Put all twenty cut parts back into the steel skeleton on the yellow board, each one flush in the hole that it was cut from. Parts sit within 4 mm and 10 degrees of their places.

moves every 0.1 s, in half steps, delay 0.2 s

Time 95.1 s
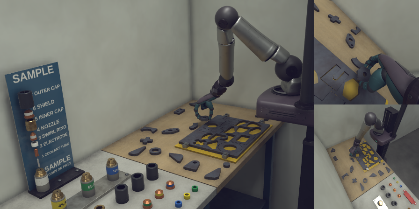C519 R552666669500600500412500548045t515516624i524575625m506576625r490543556l478542551e570536623

R522520487t502530493
hold
Rt502529493
hold
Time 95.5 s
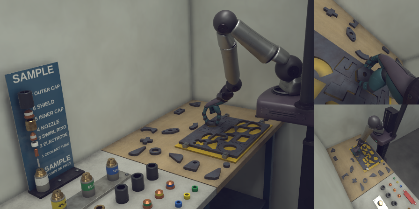C519 R559670663501600500419501559044t515516624i524575626m506575626r490543556l478542551e567540614

hold
R502504501498500499500t502528494i498485497m500486496
R502510501496500500500
R501512503
R501510503
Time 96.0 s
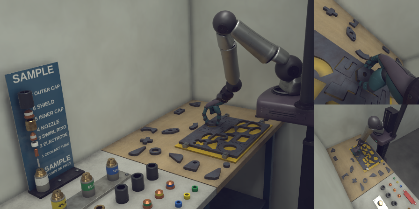C519 R559670663501600499419501559045t515516624i524575626m506575626r490543556l478542551e566540614

R502506501
hold
hold
hold
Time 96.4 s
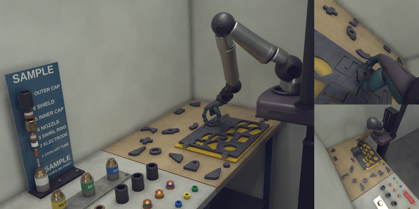C519 R559672664501600498419502559045t515515625i523575626m506575625r490543556l478542551e565542616

Rt501515498i499493499m500493499
Rt500501500i500500501m500499500
Rt500498500i500502500m500502500
R502498501t500497500i500504500m500504500
R497484503t500494500i500509500m500509500r500499502l500499501
R485468507t500496500i500510500m500510500r500496504l501497503
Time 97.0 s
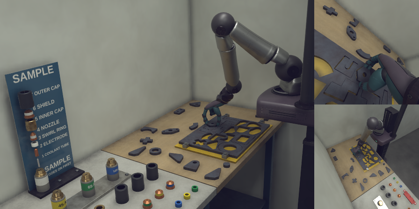C519 R559672663500600498419501559048t515513625i523575626m506576625r490543556l478542551e565542616

R457462518502494501500i500505500m500505500r500499505l501498505
R428470526502488501500t500501500r500499503e524472511
R405486535503480503500m500499500r500501505l500500502e506494524
R402500538503476503500l500500503e492512531
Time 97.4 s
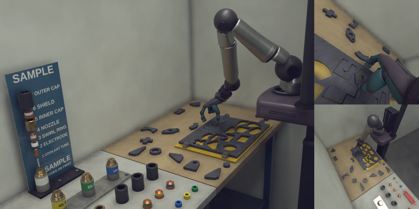C519 R556668664501600498419501559061t515509625i523585626m506585625r490541559l479539554e569537616

R425516529503478503500
R454526519503482503500r500500502l500500503
R480522507
Rr500499501
